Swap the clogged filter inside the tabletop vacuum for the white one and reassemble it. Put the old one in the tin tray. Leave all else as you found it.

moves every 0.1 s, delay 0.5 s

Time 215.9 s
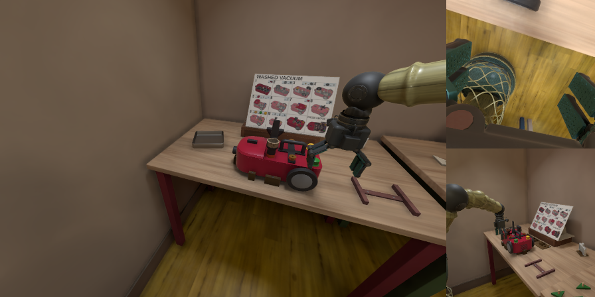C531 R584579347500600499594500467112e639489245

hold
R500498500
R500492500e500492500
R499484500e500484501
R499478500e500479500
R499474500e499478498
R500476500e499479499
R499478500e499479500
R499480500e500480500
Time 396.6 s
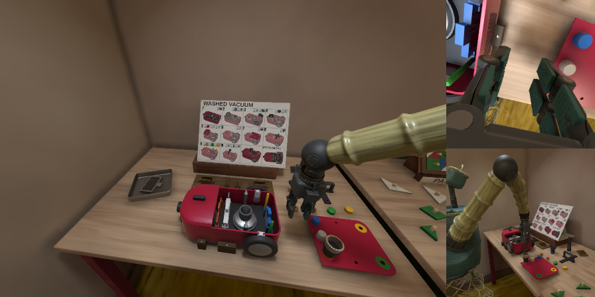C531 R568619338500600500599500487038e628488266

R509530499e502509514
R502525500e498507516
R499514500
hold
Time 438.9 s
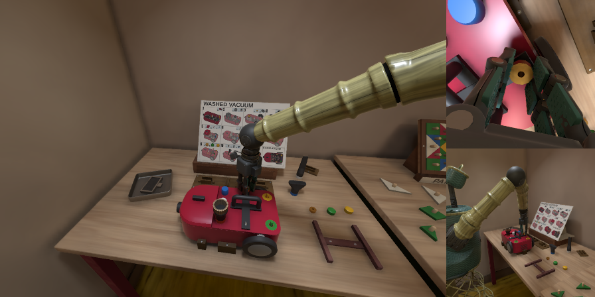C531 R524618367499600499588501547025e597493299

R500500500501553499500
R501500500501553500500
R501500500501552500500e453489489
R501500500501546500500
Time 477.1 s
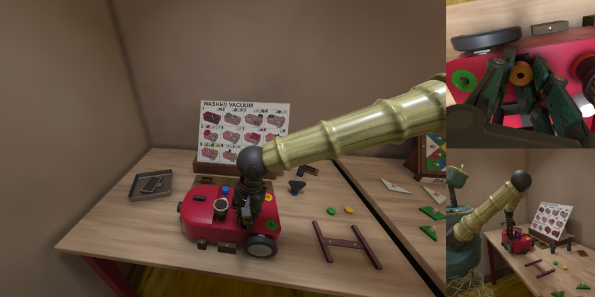C531 R520618331500600499429501571024e614498293

R500500500501553500500e461470482
R500500500501553500500
R500500500501554500500
R500500500501553500500e454476481
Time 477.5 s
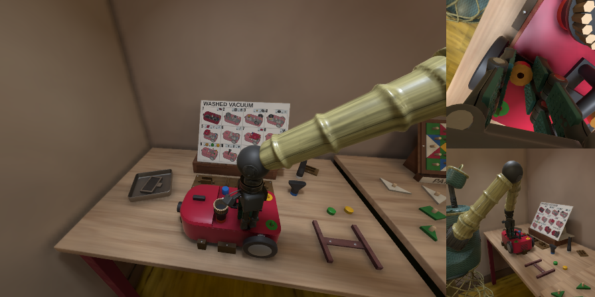C531 R520618331500600499493501600024e606488288

R500500500501552500500
R500500500501553500500
R500500500501553500500e452485482
R500500500501553500500
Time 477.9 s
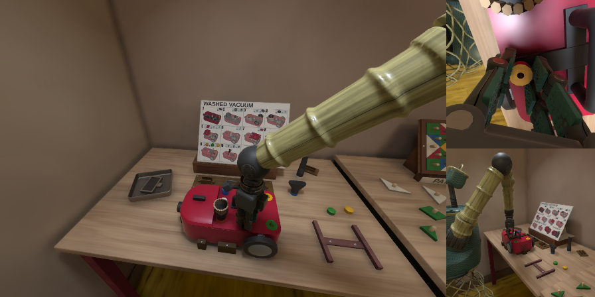C531 R519618331499600499567501574024e589476281

R501499500501553500500
R501499500501553500500
R501499500501552500500e454496485
R501499500501553500500
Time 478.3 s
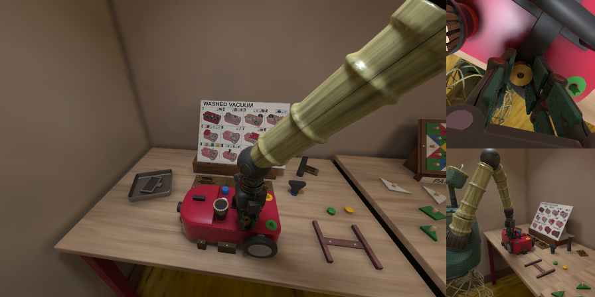C531 R519618330499600500600501502024e569467274

R501499500501552500500e458500486
R501499500501546500500e478500492
R501499500501537500514e499500498
R501499500501521500500e507499501
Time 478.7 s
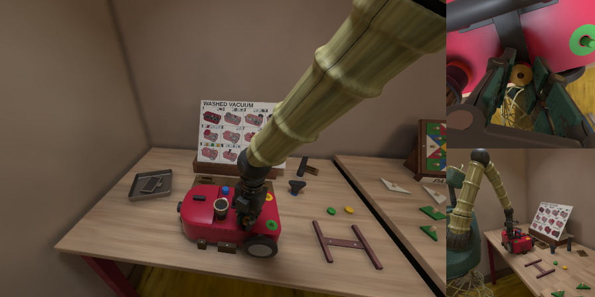C531 R520618330499600500562500422024e544462265

R501499500501504499500e513499503
R499499499500485499500e535500509
R499500499500468500500e547502514
R501501501500456500500
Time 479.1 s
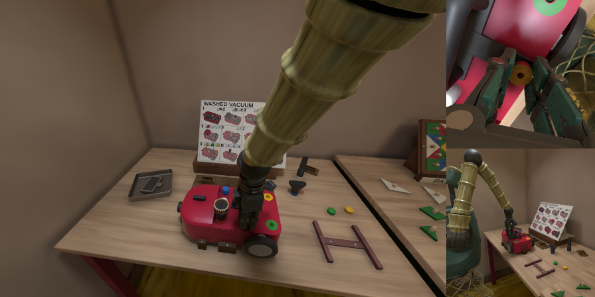C531 R520618330500600500494500400024e534462263

R500500500500450500500e545507515
R498500499500447500500
R500500500499447499500e547512516
R501500500499448499500
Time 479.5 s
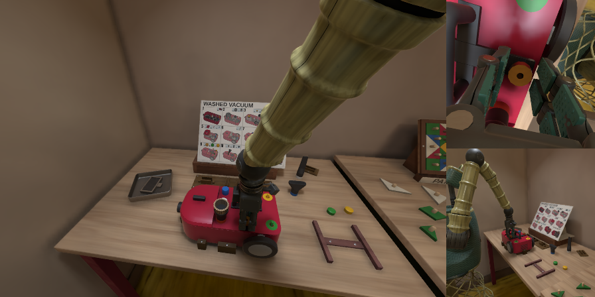C531 R520618330500600500498500400038e548462266

R499500500500448500500e548518518
R499500500500447500500
R500501500500448500500
R500501500500451500500
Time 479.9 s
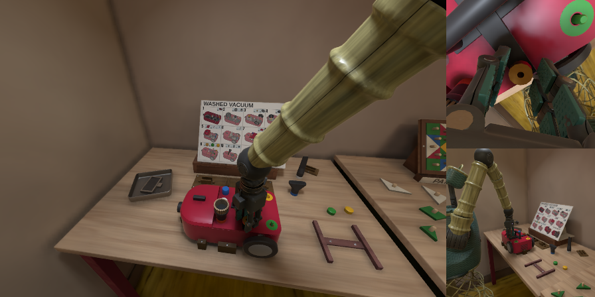C531 R520618330500600500568500427038e567466273

R499500500500454499500
R499500500500454499500
R499500500499451500500
R500500500499448500500e535530516
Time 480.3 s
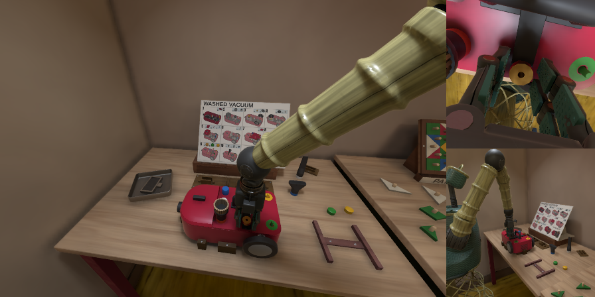C531 R520618330500600500599500489038e583472278

R500500500500447500500
R500500499500447500500e529530514
R499500499500447499500
R500501500500447500500e523530513
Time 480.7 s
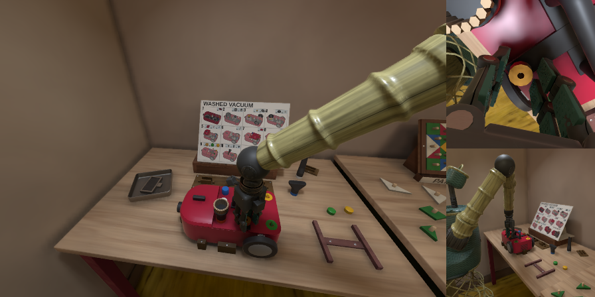C531 R520618331500600500575500566038e602484286

R499500500500447500500
R500500500500447500500e519528511
R499500500500447500500e518528511
R499501500500447500500e514528511
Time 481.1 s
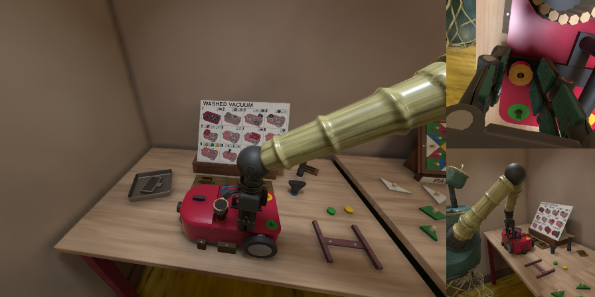C531 R520618330500600500504500600038e614497293

R500501500500447499500
R500500500500447499500e511523508
R499500500500446500500
R500500500500451500500e510522507
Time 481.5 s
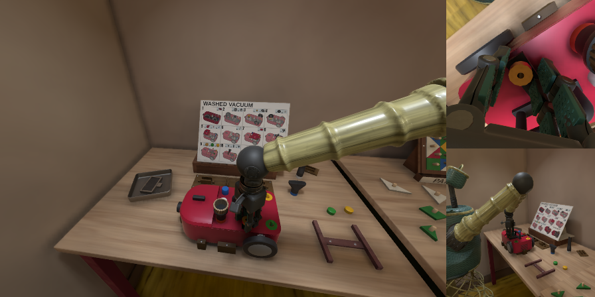C531 R520618331500600500431500572038e623510297

R500500500500458500500
R499500500500472500500
R499500500500488500500
hold
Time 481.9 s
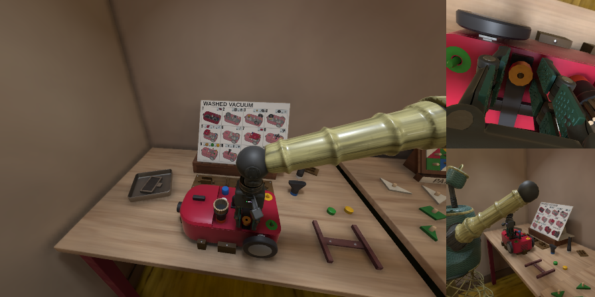C531 R520618331500600500400500509038e627517300

hold
R500500500500501500480
R500499500500503499500
R500499500500516500500e498496499
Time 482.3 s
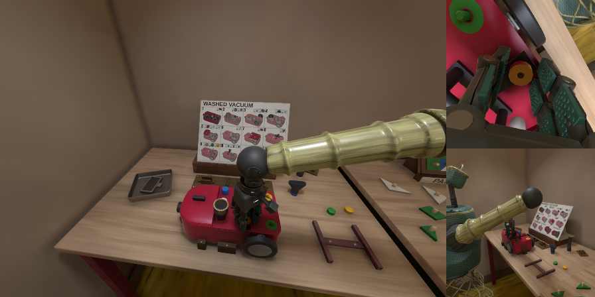C531 R520618331500600500414500450038e631525302

R500500500500531500500
R500500500500543500500e493484495
R500500500500550500500
R500500500500553501490e490478492
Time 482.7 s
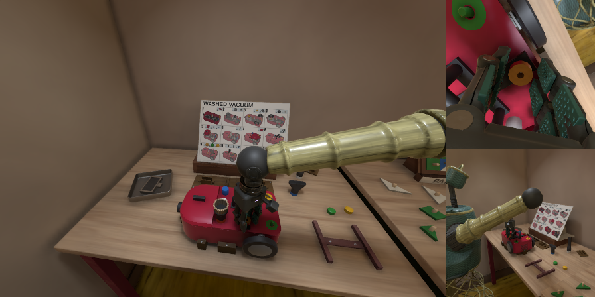C531 R520618331500600500415500448037e631525302

R500500500500553501500
R500500500500553501500e488477491
R500500500501553501500e487478490
R500500500501553500500
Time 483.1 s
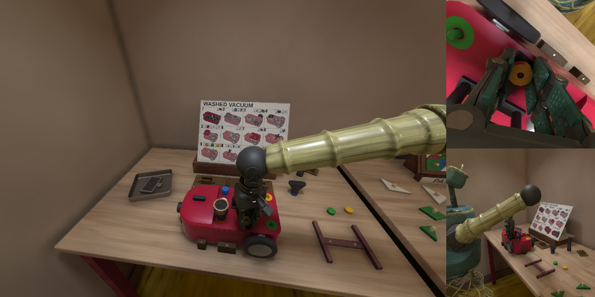C531 R520618331500600500401500487025e629520301

R500500500501553500500e483474489
R500500500501553500500
R500500500501553500500e477471487
R500500500501553500500
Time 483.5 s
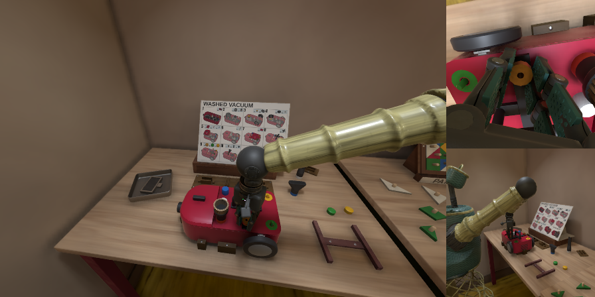C531 R520619331500600499429501571025e622507297

R500500500501553500500e472470485
R500500500501553500500
R500500500501553500500e464469483
R500500500501553500500
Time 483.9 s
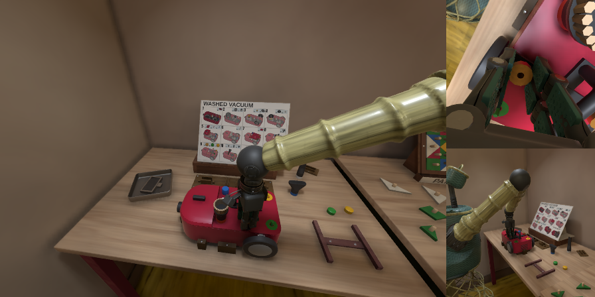C531 R520618331500600499492501600024e615499293

R500500500501553500500e458471482
R500500500501554500500
R500500500501553499500e454476482
R500499500501552499500
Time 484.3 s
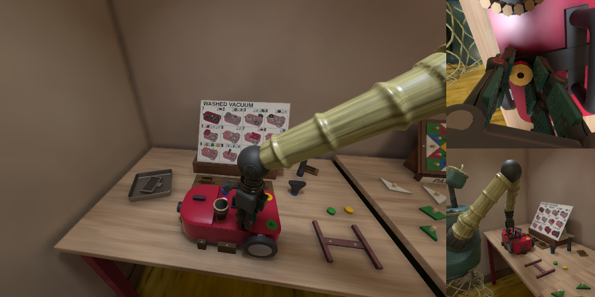C531 R520618331499600499567501574024e603486287

R501499500501552500500
R501499500501553499500
R501499500501553499500e451486483
R501499500501553500500
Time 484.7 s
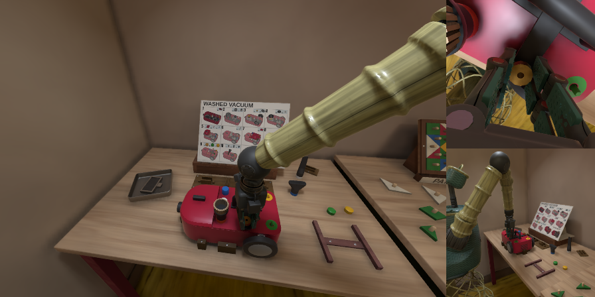C531 R520619331499600499600501491024e581472278

R501499500501552500500
R501499500501546499500
R501499500500537499513e471498490
R501499500500521499500
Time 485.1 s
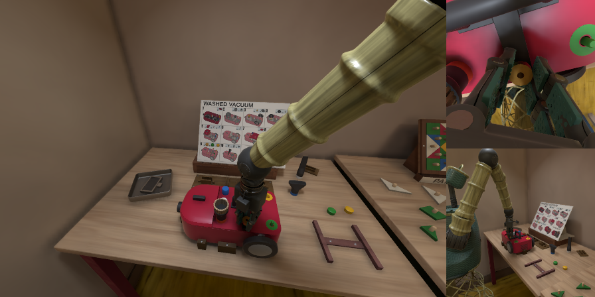C531 R520619330499600500563500422024e561465271

R501499500501504499500
R501499499500484499500
R499499499500468500500e528502508
R500501500500457500500e539504513
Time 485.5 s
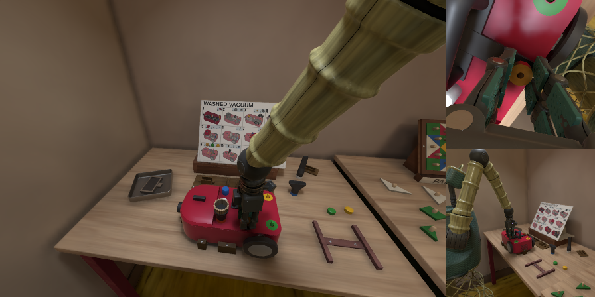C531 R520619330500600500501500400024e547463267

R501501500500450499500
R500500500500447499500e546510516
R498499500500447500500
R500500500499448500500
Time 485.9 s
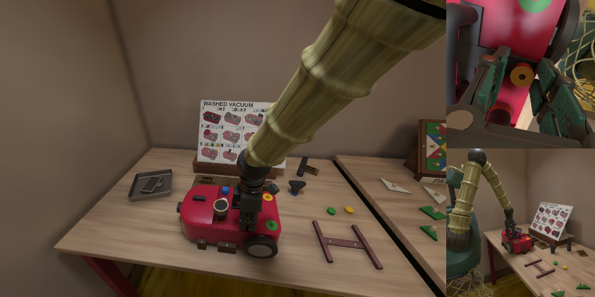C531 R520618331500600500492500400038e546462266

R500501500499447499500e547519519
R499500500500448500500
R499500500500447500500
R500500500500447500500e543526518
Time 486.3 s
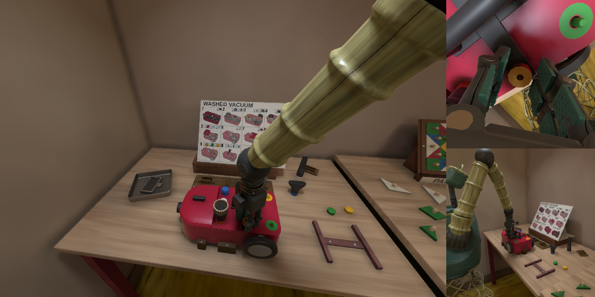C531 R520618331500600501568500427038e569467273

R500500500500448500500e542529518
R500501500500448500500e539530518
R499501500500448499500
R499500500500447499500e530530515
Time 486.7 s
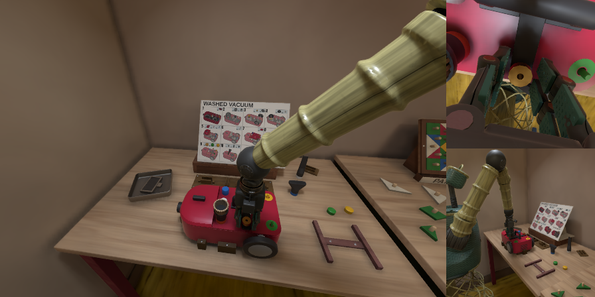C531 R520618331500600500599500488038e585473279

R499500500500447500500
R500500500500447500500e527531513
R500500500500447500500
R499500500500447499500e520528512
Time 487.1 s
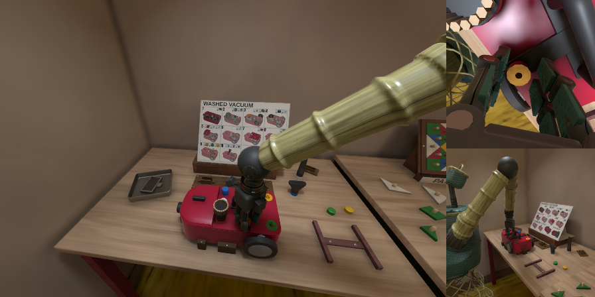C531 R520619331500600500570500572038e605488288

R499500500500448499500
R499500500499448500500e516526510
R499500500499447500500
R500501500500447500500e514525509
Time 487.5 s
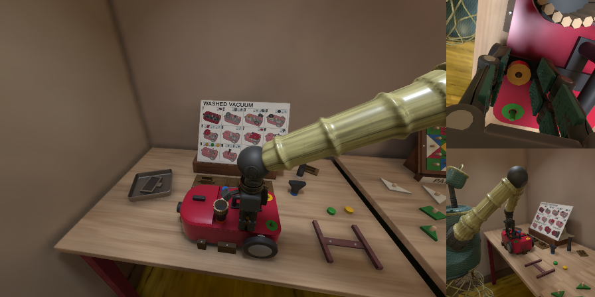C531 R520618331500600500496500600038e618501294

R500501500500447500500
R500500499500447500500e511524508
R499500500500448500500
R499500500500453500500e508519506
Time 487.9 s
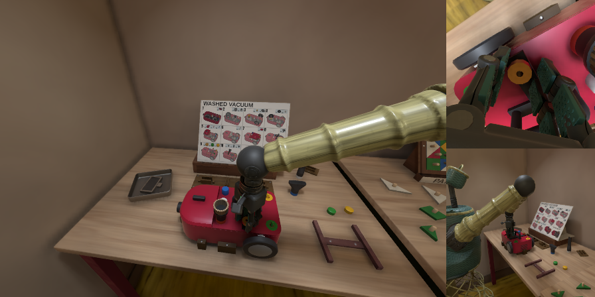C531 R520618331500600500432500574038e623510298

R500500500500463500500
R500500500500479500500
hold
R499500500500499500500
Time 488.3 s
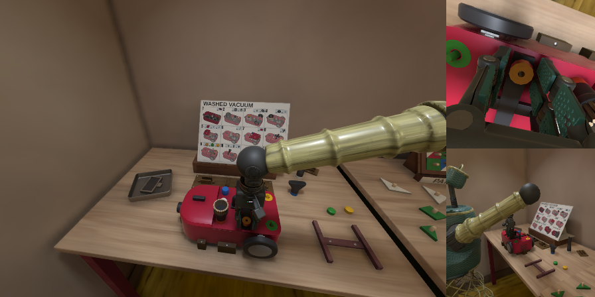C531 R520618331500600500400500492038e630523302

hold
hold
R500500499500500500480
R499500498500503499500e500501501
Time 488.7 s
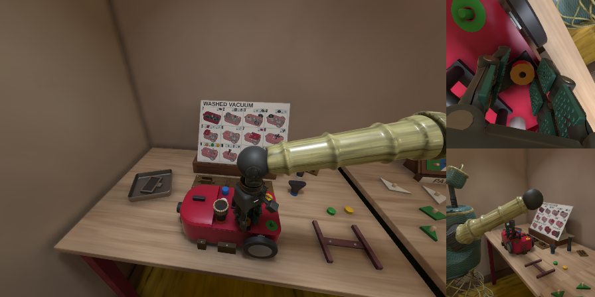C531 R520618331500600500414500449038e631526303

R499500499500516500500e497496499
R500500499500531500500
R500500499500543500500e492482495
R500500499500551500500e493482494
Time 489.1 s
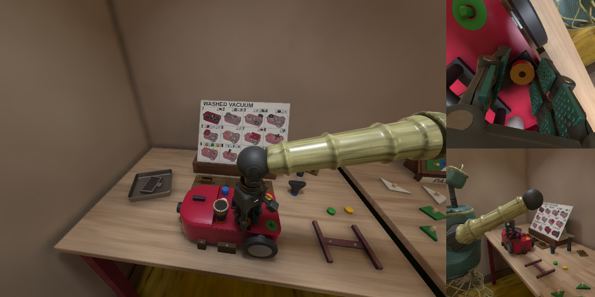C531 R520619331500600500414500448037e631526303

R500500499500553500500
R499500499500553500500e489477492
R499500499500553500500
R499500500500553500500e487476492
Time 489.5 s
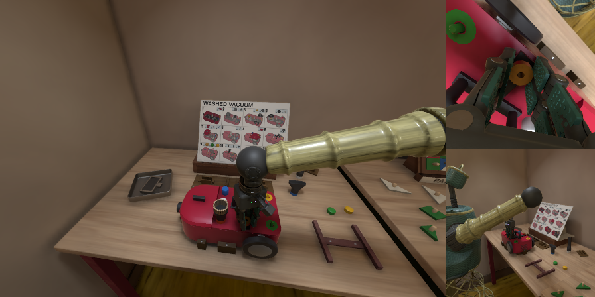C531 R520619331500600500401500488026e630522301

R499500500500554500500
R499500500501554500500e484474490
R500500500501553500500
R500500500501553501500e480472487
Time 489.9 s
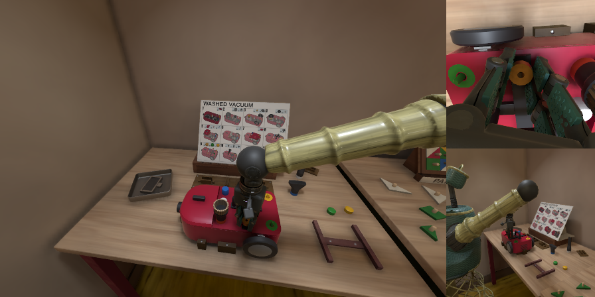C531 R520618330500600499423500563026e624512298

R500500500501553500500
R500500500501553500500e474471487
R500500500501553500500
R500500500501553500500
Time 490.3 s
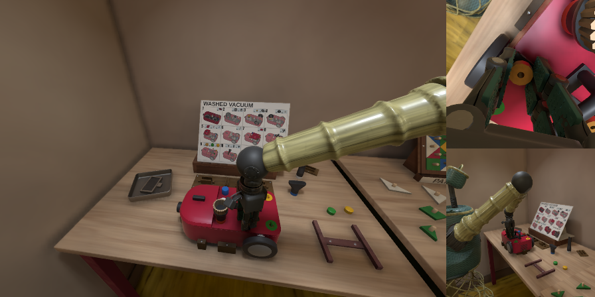C531 R520619330500600499483501599026e619504295

R500500500501553500500e464471483
R500500501501553500500
R500500501501553500500
R500500500501554500500e455474482
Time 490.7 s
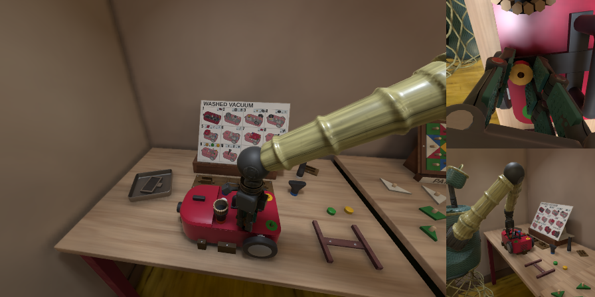C531 R520619330500600499560501580026e609492290

R500500500501553500500
R501500500501553500500
R501500500501553500500e453482482
R501500500501553500500
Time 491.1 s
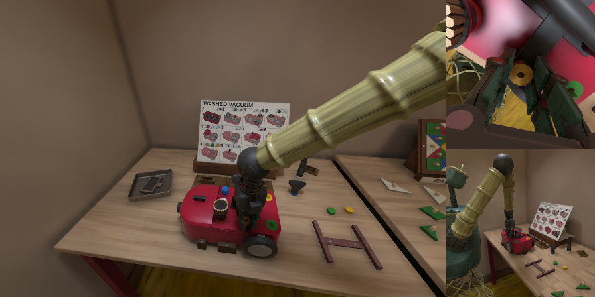C531 R519619330499600500599501511026e594479283

R501500500501553500500
R501500500501552500500e453490483
R501500500501546500500
R501500499501537499512
